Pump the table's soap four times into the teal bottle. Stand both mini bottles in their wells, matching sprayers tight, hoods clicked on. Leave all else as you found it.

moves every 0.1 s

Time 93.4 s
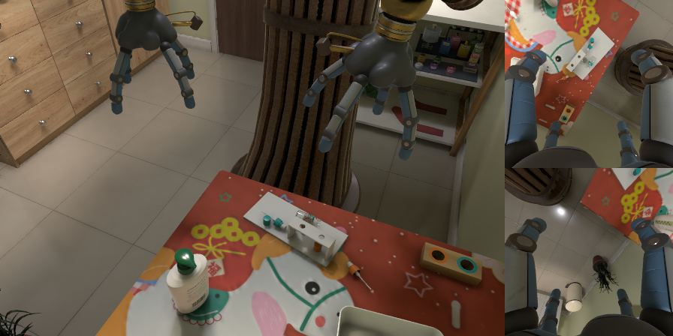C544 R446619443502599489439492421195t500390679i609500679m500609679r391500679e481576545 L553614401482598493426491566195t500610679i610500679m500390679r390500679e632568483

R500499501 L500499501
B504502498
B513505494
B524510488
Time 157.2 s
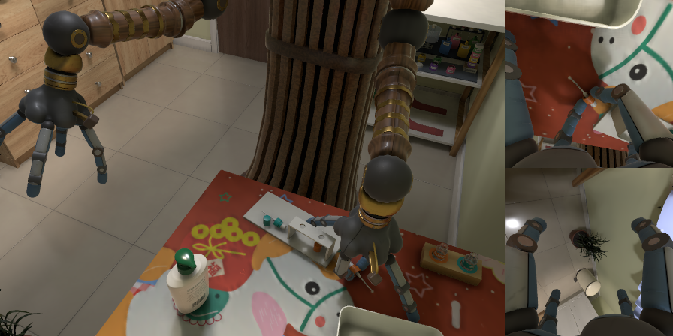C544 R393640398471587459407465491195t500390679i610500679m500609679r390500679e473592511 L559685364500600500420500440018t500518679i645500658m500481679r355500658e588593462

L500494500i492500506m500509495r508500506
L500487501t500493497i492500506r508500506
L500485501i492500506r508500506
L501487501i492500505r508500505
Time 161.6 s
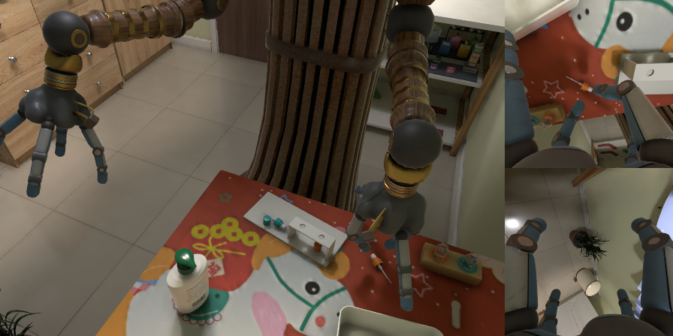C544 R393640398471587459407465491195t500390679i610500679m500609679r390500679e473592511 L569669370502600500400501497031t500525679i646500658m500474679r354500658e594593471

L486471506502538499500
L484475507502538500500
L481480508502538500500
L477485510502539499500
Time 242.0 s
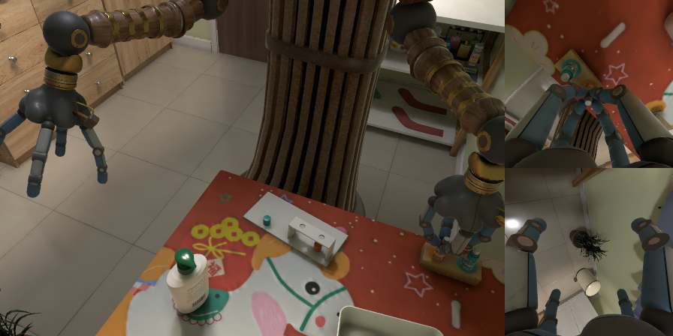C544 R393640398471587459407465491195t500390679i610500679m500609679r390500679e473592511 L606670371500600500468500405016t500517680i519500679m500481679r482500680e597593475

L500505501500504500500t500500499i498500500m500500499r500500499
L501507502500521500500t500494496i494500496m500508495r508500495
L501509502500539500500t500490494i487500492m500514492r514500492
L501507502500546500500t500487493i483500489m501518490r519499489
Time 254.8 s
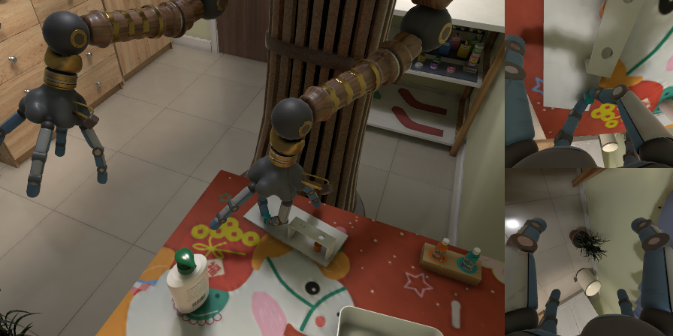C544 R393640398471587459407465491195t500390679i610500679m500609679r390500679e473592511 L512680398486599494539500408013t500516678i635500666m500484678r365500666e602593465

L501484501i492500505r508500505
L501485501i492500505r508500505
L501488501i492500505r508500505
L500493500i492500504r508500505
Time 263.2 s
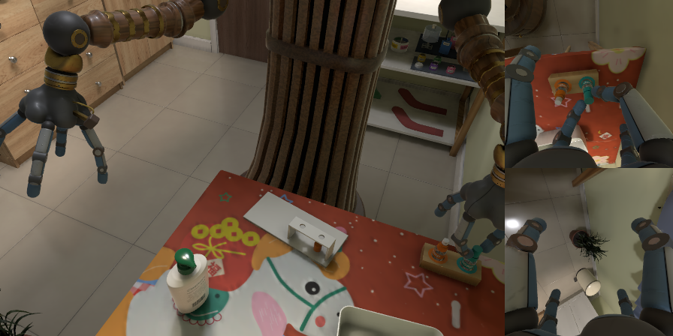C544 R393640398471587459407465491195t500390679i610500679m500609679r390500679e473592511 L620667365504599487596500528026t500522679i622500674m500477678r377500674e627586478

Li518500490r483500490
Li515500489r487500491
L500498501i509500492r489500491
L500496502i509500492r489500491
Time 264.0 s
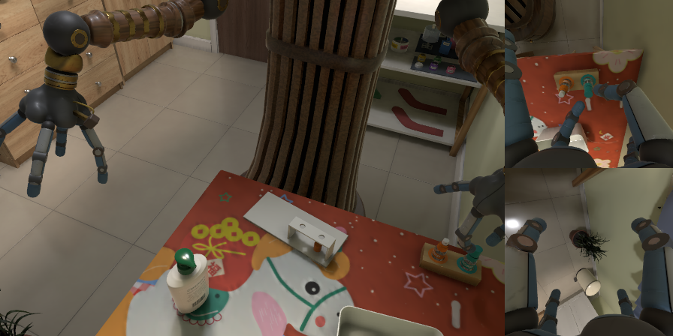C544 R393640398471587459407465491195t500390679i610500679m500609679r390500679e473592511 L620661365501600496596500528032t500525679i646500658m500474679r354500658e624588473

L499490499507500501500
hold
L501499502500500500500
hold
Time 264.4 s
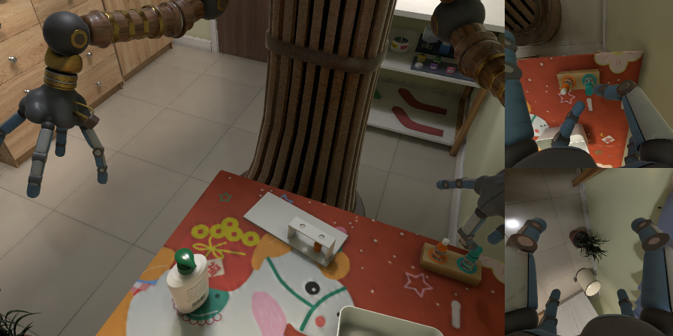C544 R393640398471587459407465491195t500390679i610500679m500609679r390500679e473592511 L620660365500600500596500528032t500525679i646500658m500474679r354500657e620589469

Lt500496500m500504500
L499499501
Lt500496500m500505500
Lt500495500m500505500
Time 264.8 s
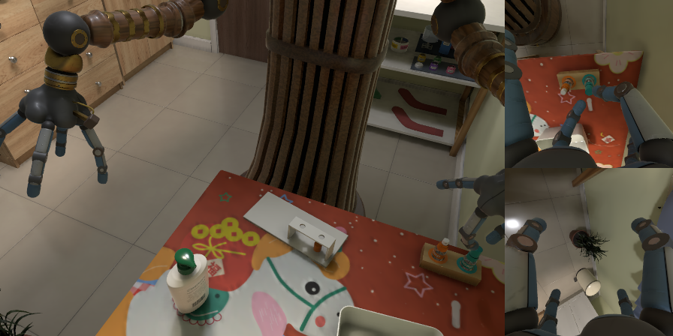C544 R393640398471587459407465491195t500390679i610500679m500609679r390500679e473592511 L620660365500600500596500528024t500522679i646500658m500478679r354500657e620589469

Lm500505500
Lt500495500m500505500
Lt500495500m500505500
Lt500495500m500505500
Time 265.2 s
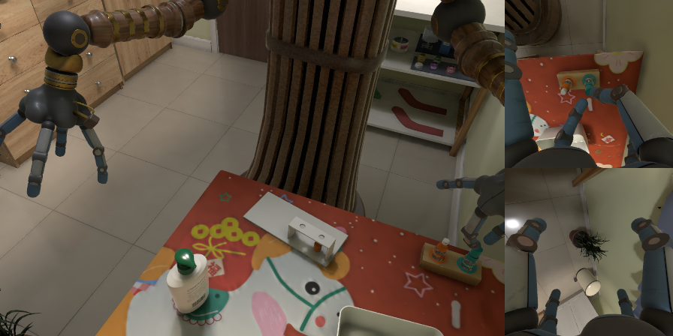C544 R393640398471587459407465491195t500390679i610500679m500609679r390500679e473592511 L620660365500600500596500528012t500515679i646500658m500484679r354500657e620589469

Lt500495500m500505500
Lt500495500m500506500
Lt500495500m500506500
Lt500495500m500506499
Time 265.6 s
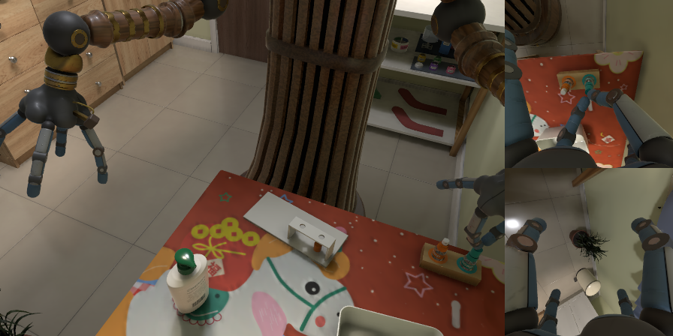C544 R393640398471587459407465491195t500390679i610500679m500609679r390500679e473592511 L620660365500600500596500528000t500509679i646500658m500490680r354500657e620589469

L500501501t500498499m500504498
L500505501t500495497i497500503m500508495r503500503
L500507501t500496498i492500506m500506497r507500506
L499506501r507500506
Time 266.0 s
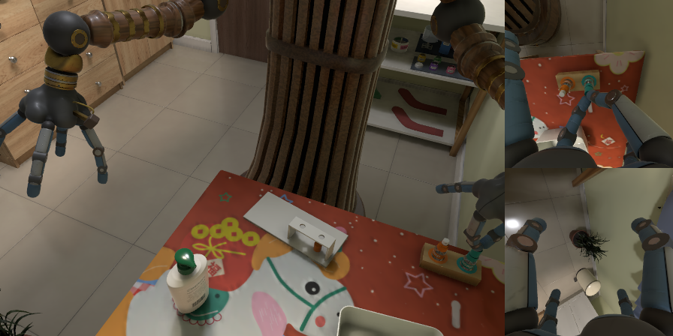C544 R393640398471587459407465491195t500390679i610500679m500609679r390500679e473592511 L620662365500600500596500528000t500508679i641500662m500492679r358500661e620589469

L499507502i492500506
L500508502i495500504r505500504
L500509502t500494496i496500503m501509495r505500503
L500510502t500493496i493500505m501509495r505500504
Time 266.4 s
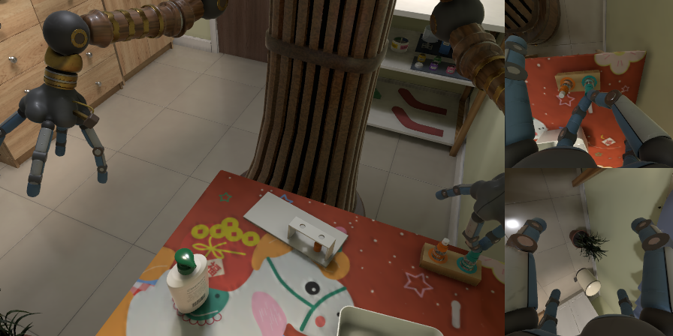C544 R393640398471587459407465491195t500390679i610500679m500609679r390500679e473592511 L619663365500600499596500528000t500509679i634500667m499493678r365500666e620589469

L500511502t500492495i492500505m501510494r506500504
Lt500490495i492500505m501511494r508500505
Lt500490494i492500505m501512493r506500504
Li491500505r507500504
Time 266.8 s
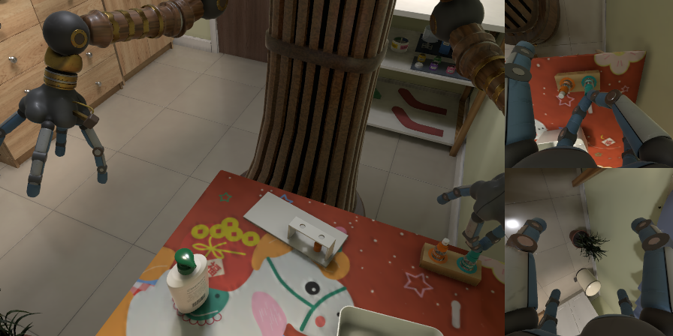C544 R393640398471587459407465491195t500390679i610500679m500609679r390500679e473592511 L620663365500600499596500528000t500508679i625500673m499494677r371500671e620589469

Li492500504r508500504
L500508501
L500504501i496500502r507500503
L500500502i497500501r506500503
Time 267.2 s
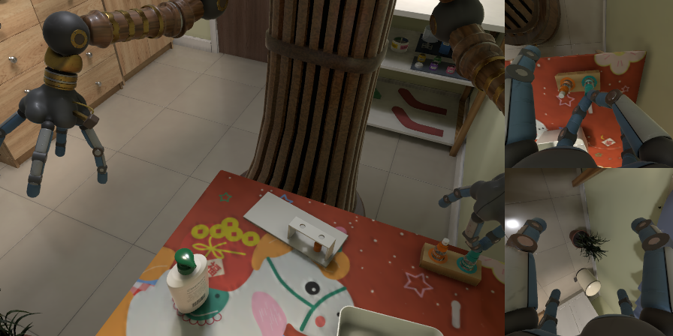C544 R393640398471587459407465491195t500390679i610500679m500609679r390500679e473592511 L619663365500600500596500528000t500509679i618500676m499494677r380500675e620589469

L500495502
L501494501r503500502
hold
hold
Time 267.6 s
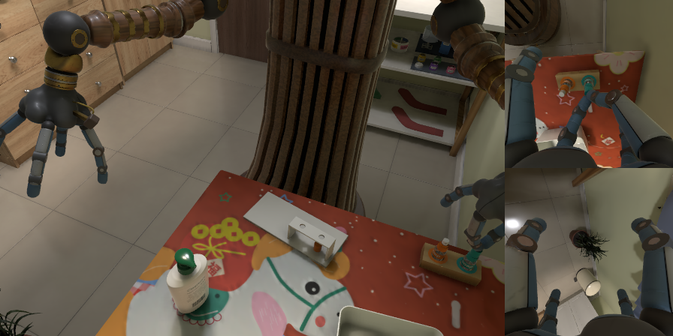C544 R393640398471587459407465491195t500390679i610500679m500609679r390500679e473592511 L620662365500600500596500528000t500508678i616500677m499493678r384500677e620589469

L499498502r501500500
hold
L499494502499500500500t500494496i503500499m501508494r497500498
L498486502498499500500t500509500i516500492m501493499r484500491
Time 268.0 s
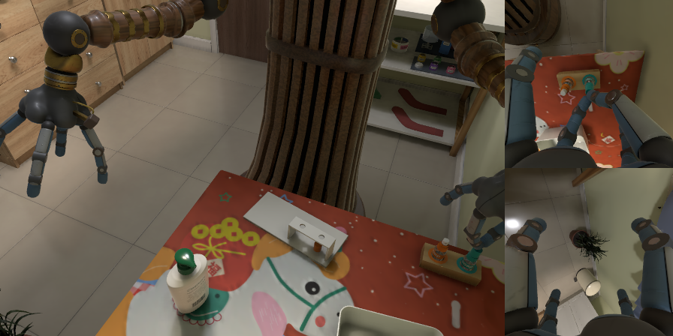C544 R393640398471587459407465491195t500390679i610500679m500609679r390500679e473592511 L619660365500600499596500528000t500508678i617500676m500493678r383500676e621589469

L494484504494497499500t500519502i521500488m501477501r478500487
L487488507490495499500t500523501i521500487m500473502r478500486
L480493511487493500500t500519500i516500488r483500487
L472498514486492501500i511500491m500488501r490500492
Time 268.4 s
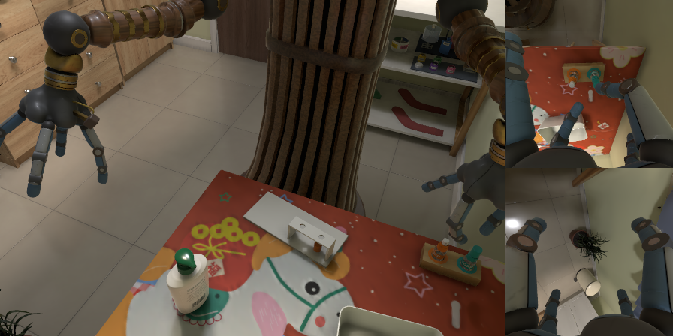C544 R393640398471587459407465491195t500390679i610500679m500609679r390500679e473592511 L613656367502599483593504536044t500532679i642500661m500468679r358500661e626586480

L467501516486492501500r494500495
L466502515487492501500
L467502514489492502500
L467501514491492502500
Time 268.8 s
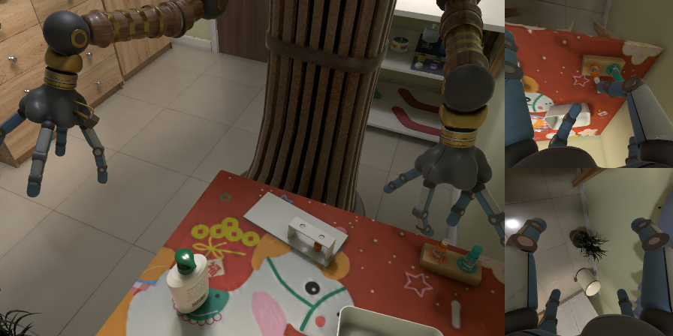C544 R393640398471587459407465491195t500390679i610500679m500609679r390500679e473592511 L598656373504594466587513547050t500534678i646500658m500465679r354500657e629582494

L468501515494492502500
L468501514497493502500
L468501513500493502500
L468501513503492502500
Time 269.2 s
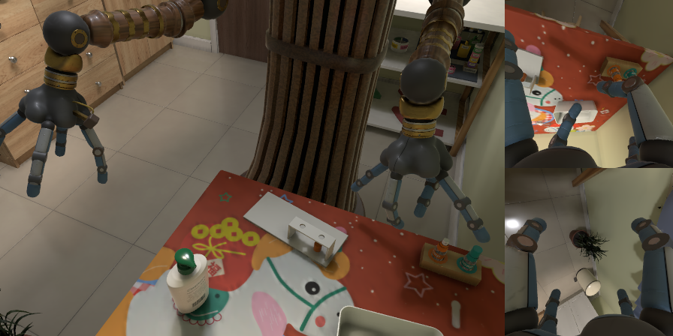C544 R393640398471587459407465491195t500390679i610500679m500609679r390500679e473592511 L584657379506593463581517556050t500534678i646500657m500465679r354500657e626582499

L467501512506492501500
L467501512509492501500
L468501512512491500500
L468501512514491500500
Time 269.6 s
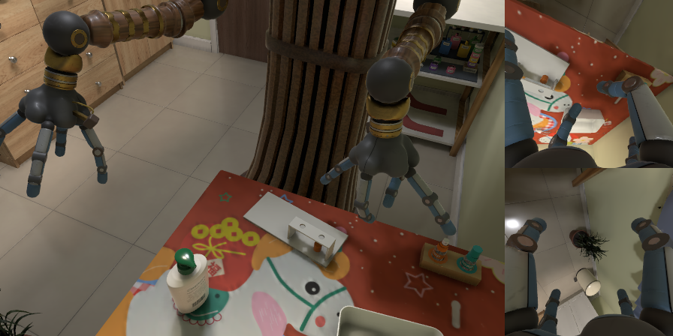C544 R393640398471587459407465491195t500390679i610500679m500609679r390500679e473592511 L569658385510597477572509569050t500534678i646500657m500465679r354500657e616587492

L468501511516492500500
L469501510518492499500
L472501510518493498500
L476501509516494498500
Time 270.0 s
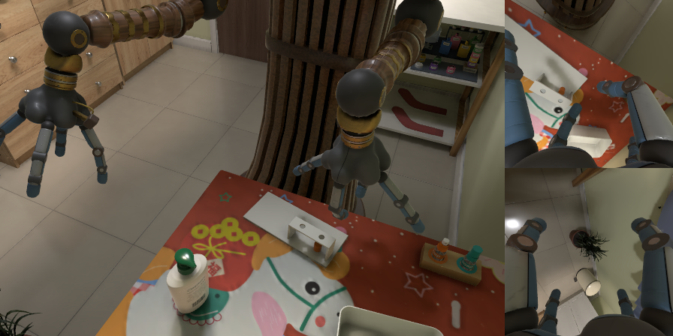C544 R393640398471587459407465491195t500390679i610500679m500609679r390500679e473592511 L557658390513599500564492576050t500534678i646500657m500465679r354500657e602592479

L481502507514495498500
L487503504512496499500
L493506502508497499500
L498509502504498499500
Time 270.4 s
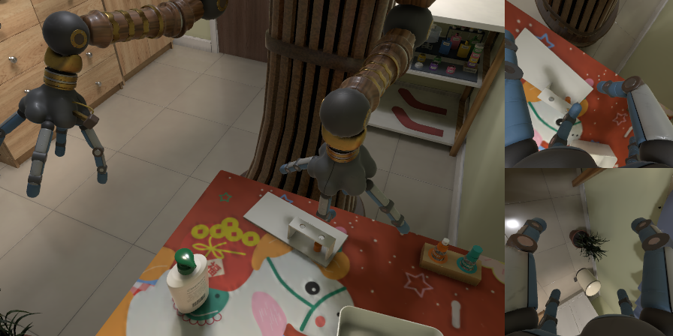C544 R393640398471587459407465491195t500390679i610500679m500609679r390500679e473592511 L551661392515597518558476578050t500534678i646500657m500465679r354500657e594593470

L500507502502500500500
L500503501
hold
hold
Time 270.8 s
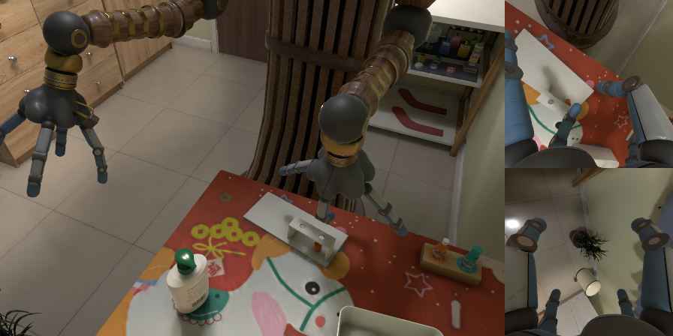C544 R393640398471587459407465491195t500390679i610500679m500609679r390500679e473592511 L551662392515597520559475577050t500534678i646500657m500465679r354500657e593593469

hold
hold
hold
hold
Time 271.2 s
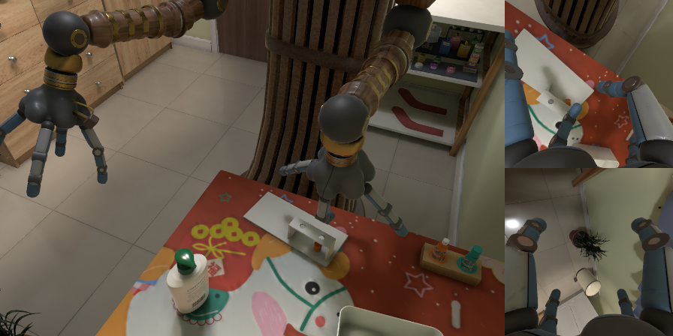C544 R393640398471587459407465491195t500390679i610500679m500609679r390500679e473592511 L551662392515597520559475577050t500534678i646500657m500465679r354500657e593593469

L501500500
hold
hold
L500499500
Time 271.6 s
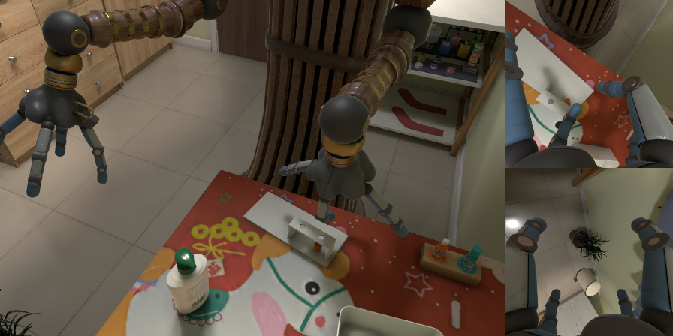C544 R393640398471587459407465491195t500390679i610500679m500609679r390500679e473592511 L551663392515597520559475577050t500534678i646500657m500465679r354500657e593593469

L495501493
L489502486
L484503480
L482505476
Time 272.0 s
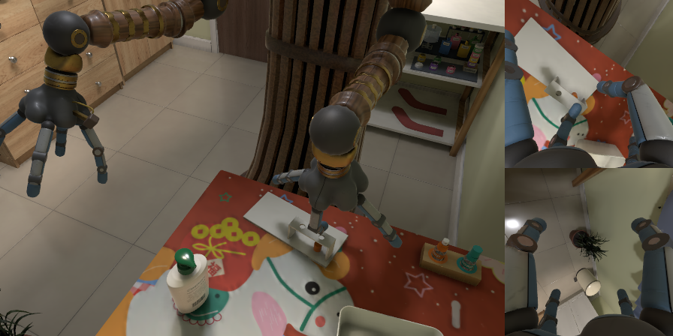C544 R393640398471587459407465491195t500390679i610500679m500609679r390500679e473592511 L545664385515597520559475577050t500534678i646500657m500465679r354500657e588594463

L482508476
L484512480
L491520488499500501500
L498527497
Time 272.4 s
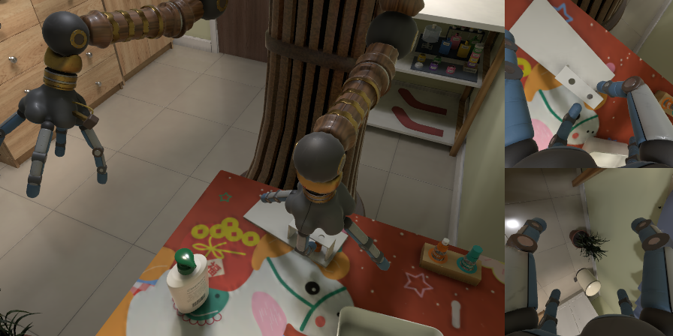C544 R393640398471587459407465491195t500390679i610500679m500609679r390500679e473592511 L539672377515597520559475577050t500534678i646500657m500465679r354500657e580593454

L502527502
L502522503t500498500m500503500
L502515502t500496500m500505500
L501510501t500493500m500507500
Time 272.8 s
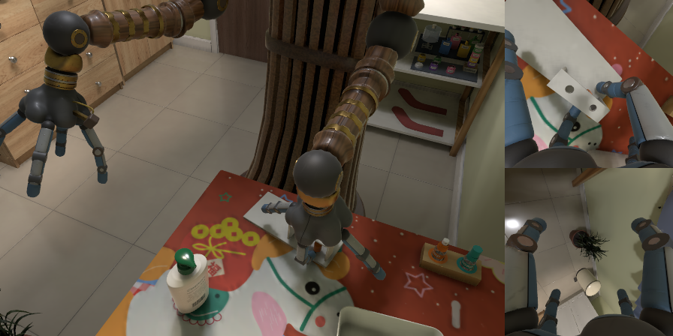C544 R393640398471587459407465491195t500390679i610500679m500609679r390500679e473592511 L540681378515597520559475577044t500532678i646500657m500468679r354500657e580592454

L501505501t500491500
Lt500494500m500507500
L500500501t500492500m500511500
L500501501t500496500m500505500
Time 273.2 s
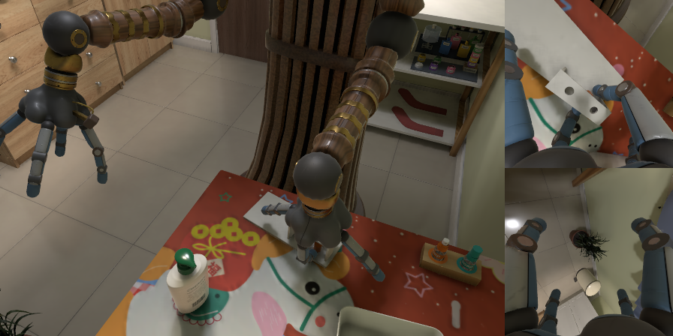C544 R393640398471587459407465491195t500390679i610500679m500609679r390500679e473592511 L540682378514597519559476577026t500522679i646500657m500477679r354500657e580593454

Lt500496500m500506499
Lt500496500m500506499
Lt500496500m500505500
Lt500496500m500505500
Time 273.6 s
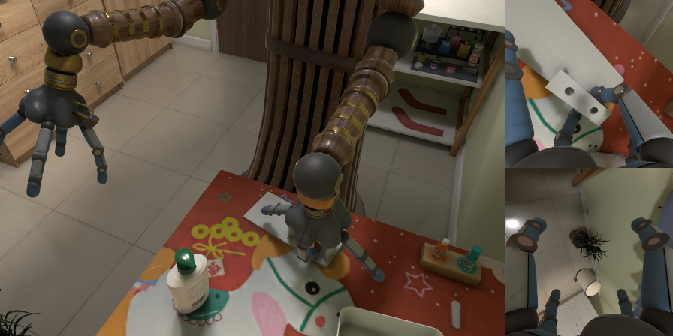C544 R393640398471587459407465491195t500390679i610500679m500609679r390500679e473592511 L540682378514597519559476577017t500519679i646500657m500482679r354500657e580593454

Lt500499499m500502498
Lt500496497i496500503m500507495r503500503
Lt500493495i493500506m500511493r506500505
Lt500492496i492500506r508500506
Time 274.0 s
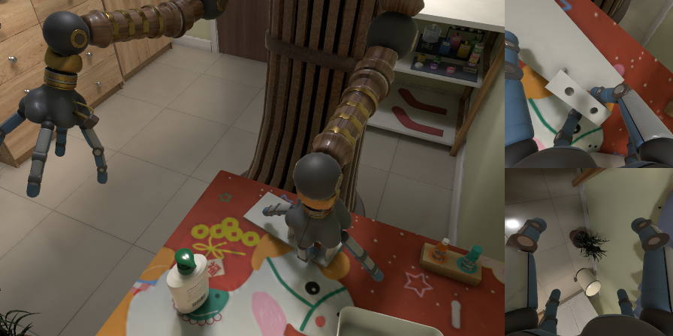C544 R393640398471587459407465491195t500390679i610500679m500609679r390500679e473592511 L540682378514597519559476577015t500518678i643500660m500483678r356500659e580593454

L502500502i492500506r508500506
L504500506t500494497i492500506r508500506
L506499508i492500505r508500505
L507499509i492500505r508500505
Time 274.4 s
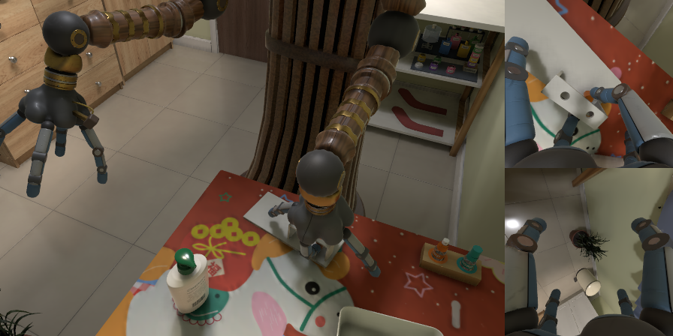C544 R393640398471587459407465491195t500390679i610500679m500609679r390500679e473592511 L542682380514597519559476577014t500517678i632500668m500483678r368500668e581593456

L507500509i492500505r508500505
L506500508i492500505r507500504
L504500507i492500505r507500504
L502499504i491500504r507500504
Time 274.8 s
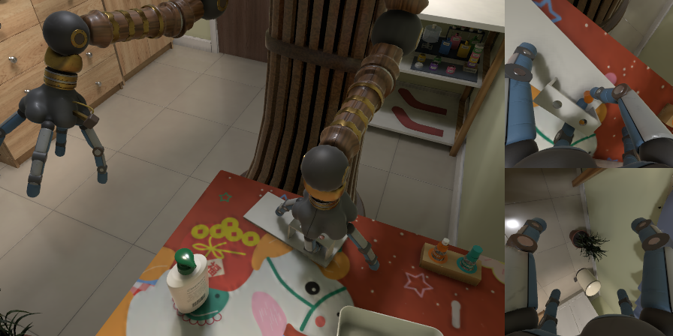C544 R393640398471587459407465491195t500390679i610500679m500609679r390500679e473592511 L544682383514597519559476577014t500517678i622500674m500483678r376500672e584593459

Li492500504r506500503
Lr506500503
Lr505500503
Lt500497498i500500499m499505497r501500501
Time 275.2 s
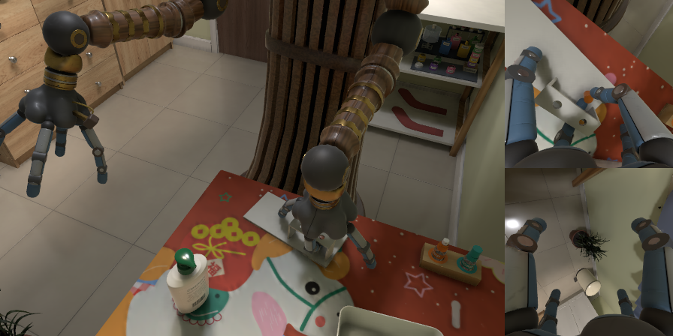C544 R393640398471587459407465491195t500390679i610500679m500609679r390500679e473592511 L544682383514597519559476577014t500517678i616500677m500483678r383500676e584593459

L501498500t500501500i502500499m500501500r497500499
Lm500499500
L500498501t500501500m500498500
L500497501t500502500m500498500r499500499
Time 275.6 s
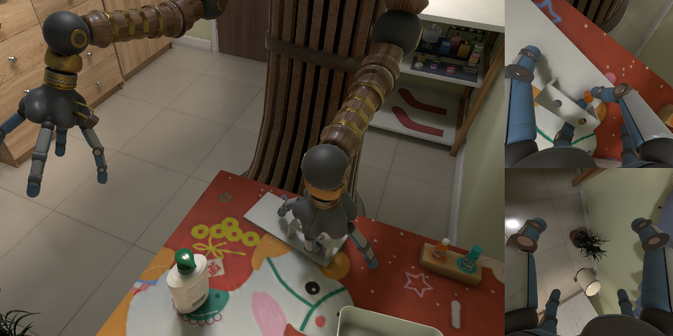C544 R393640398471587459407465491195t500390679i610500679m500609679r390500679e473592511 L544681383514597519559476577018t500519678i618500676m500481678r380500675e584593459

L500497501t500503500m500497500
L501497501t500509500i511500494m500491500r489500494
L501497501t500514500i517500490m500486500r484500491
L498495497t500518501i517500490m500482501r484500490
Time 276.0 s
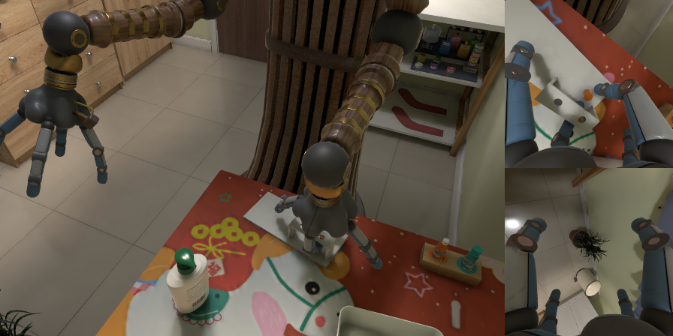C544 R393640398471587459407465491195t500390679i610500679m500609679r390500679e473592511 L544680383514597519559476577039t500530678i630500669m500471678r368500668e584593459

L494493491t500518501i515500490m500480501r485500489
L492486490i512500491r489500492
L495477493i509500493r492500494
L497472496
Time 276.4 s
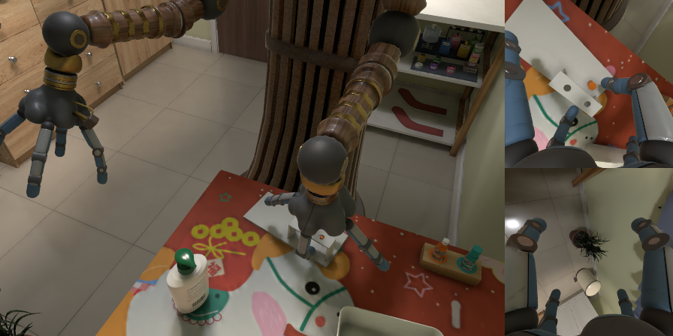C544 R393640398471587459407465491195t500390679i610500679m500609679r390500679e473592511 L541674380514597519559476577070t500545679i643500660m500455679r355500659e582593457

L499473499t500501500r499500499
L500480501i501500499
L501491501
hold
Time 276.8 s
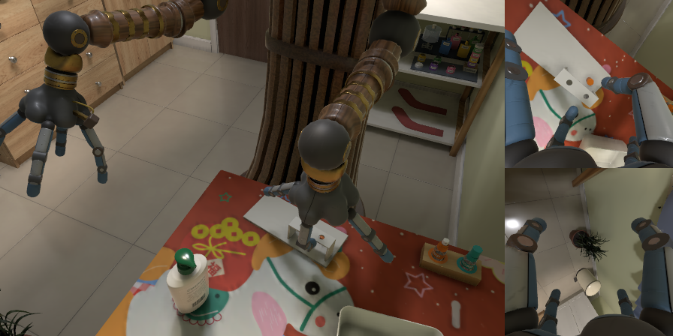C544 R393640398471587459407465491195t500390679i610500679m500609679r390500679e473592511 L541666379514597519559476577072t500546679i645500659m500454679r354500658e582593457

hold
hold
L502499502498494500500t500494500m500506500
L503499504495487500500t500488500m500512500
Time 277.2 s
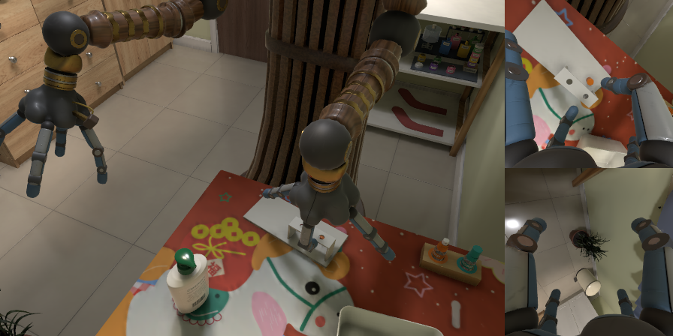C544 R393640398471587459407465491195t500390679i610500679m500609679r390500679e473592511 L541666379514597519556477580070t500545679i644500659m500455679r354500658e582593457

L505499507494482500500t500487500m500513500
L506499508493478500500t500487500m500513500
L506499508492473500500t500498499m500503499
L507500509491469501500t500495498i499500500m500508497r502500502
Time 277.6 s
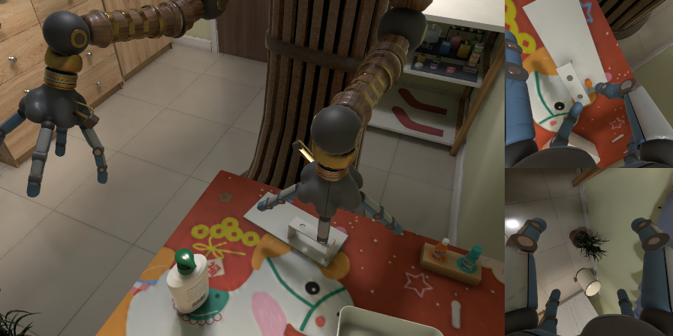C544 R393640398471587459407465491195t500390679i610500679m500609679r390500679e473592511 L543666382508599511519488597042t500531679i644500659m500469679r354500658e588594464

L508500510491468502500t500496500i502500498m500505500r500500499
L507499510492468503500t500497499i502500498m500503499r501500500
L507499510492467504500t500496499i502500499m500506498r502500502
L508500510493467505500t500501500i504500496m500499500r497500497
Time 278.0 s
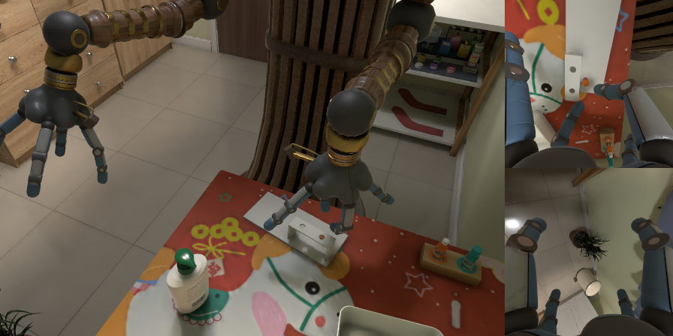C544 R393640398471587459407465491195t500390679i610500679m500609679r390500679e473592511 L546666386500600500469500595032t500526677i643500661m500475677r359500662e597593475

L507501509494469506500t500498500i503500498m500503500r496500496e517496522
L505501508494471506500t500496499i497500502m500506498r500500499
L504502506495475506500t500501501i501500499m500498501r496500496
L503503504497478505500t500499500i499500500m500502500r495500496
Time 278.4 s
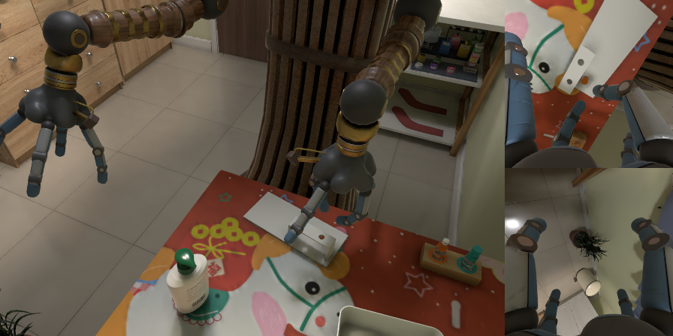C544 R393640398471587459407465491195t500390679i610500679m500609679r390500679e473592511 L548667388493599491432502574029t500525678i640500663m500476677r361500664e603591485

L502503503498482504500t500502501i506500495m500497502r493500493
L502503502498487504500t500499499i505500496m500502499r495500495
L501505501498493503500t500501501i503500497m500498501r495500496
L501507501499497501500i503500497r497500497
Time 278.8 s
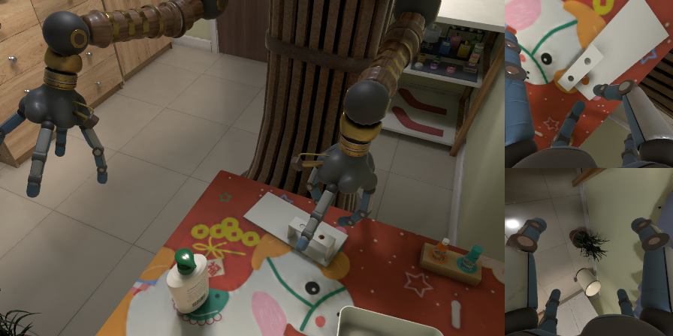C544 R393640398471587459407465491195t500390679i610500679m500609679r390500679e473592511 L548669389491599487420500561030t500525678i644500660m500476678r358500662e604590489

L501505502r497500497
Lr495500496
L500500501r497500497
hold
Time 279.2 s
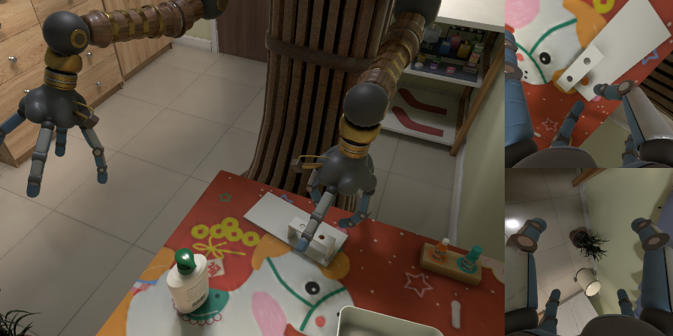C544 R393640398471587459407465491195t500390679i610500679m500609679r390500679e473592511 L548670389491599487420500560032t500526679i646500658m500474679r359500662e604590489

Lr495500496
Lr497500497
hold
Lr495500496
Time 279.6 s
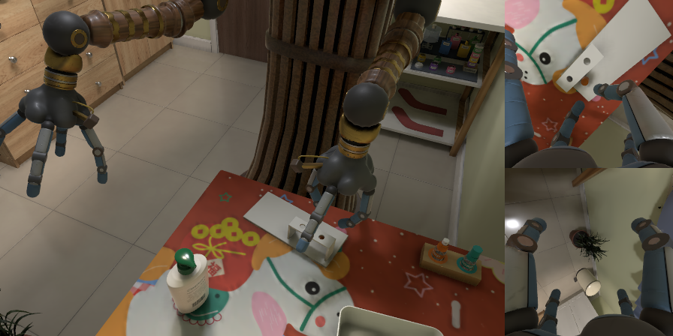C544 R393640398471587459407465491195t500390679i610500679m500609679r390500679e473592511 L548670389491599487420500560032t500526679i646500658m500474679r360500663e604590489

L500501500r497500497
L496508495r494500495
L492516490
L492521490
